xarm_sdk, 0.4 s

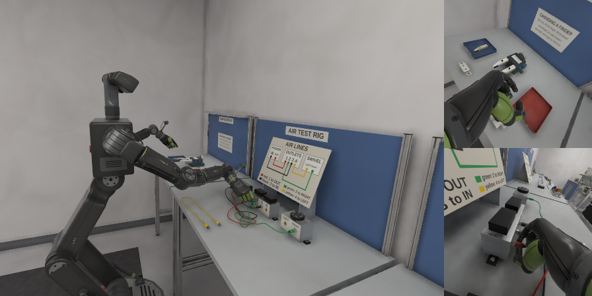R 667 -249 31, 43 -18 -88, -5 -98 18, 0, tips 14 36 106, 18 57 108, 6 45 63, -10 43 56, -22 42 51. L 455 480 205, 57 -49 -66, -48 -85 21, 12, tips 17 -28 106, 18 -66 107, 6 -44 74, -10 -40 66, -22 -40 59. Base. Camera 19 -1201 535, 43 88 -18, 90 -43 4
right.set_servo_cartesian([666.6, -249.1, 30.8, 168.6, -25.6, 1.9])
right.set_gripper_position(0)
right.move_thumb(14.2, 36.2, 105.6)
right.move_index(18.5, 56.9, 107.9)
right.move_middle(6.2, 45.3, 62.6)
right.move_ring(-9.9, 43.2, 56.1)
right.move_little(-21.8, 41.6, 51.1)
left.set_servo_cartesian([455.1, 480.0, 204.5, 162.3, -46.3, -16.5])
left.set_gripper_position(108)
left.move_thumb(17.0, -27.7, 106.0)
left.move_index(17.9, -66.2, 107.4)
left.move_middle(6.2, -43.5, 74.1)
left.move_ring(-9.9, -40.0, 65.9)
left.move_little(-21.7, -39.5, 59.2)
base.move(0.0, 0.0, 0.0)

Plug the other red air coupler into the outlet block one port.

right.set_servo_cartesian([670.2, -246.8, 31.3, 168.7, -26.0, 2.4])
right.move_thumb(20.0, 54.6, 94.9)
right.move_index(22.5, 38.6, 95.8)
right.move_middle(6.2, 45.3, 62.5)
right.move_ring(-10.1, 42.7, 55.6)
right.move_little(-21.2, 40.8, 51.7)
left.set_servo_cartesian([455.0, 480.2, 204.3, 162.3, -46.2, -16.5])
left.move_thumb(17.3, -27.5, 105.8)
left.move_index(17.9, -66.0, 107.5)
left.move_middle(6.1, -43.6, 74.2)
left.move_ring(-10.0, -40.2, 65.5)
left.move_little(-21.3, -39.5, 58.6)
